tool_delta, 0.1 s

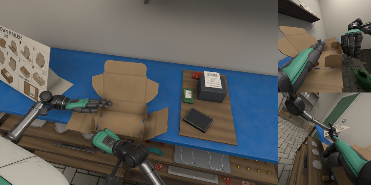R -169 682 320, -39 88 26, -74 -47 48, 0, tips 14 42 124, 21 51 126, 4 50 125, -12 51 122, -27 53 110. L -200 685 447, 57 74 -35, -82 51 -25, 30, tips 55 -104 74, 27 -144 96, 4 -153 102, -17 -145 97, -39 -124 84. Base. Camera 1513, 0 74 67, 100 0 0

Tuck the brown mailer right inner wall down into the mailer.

R493503502500500500500t501504499i500497499r500500500l499501500 L501513514497492510500i500501501m500500500r500501500l498503501 B500500500
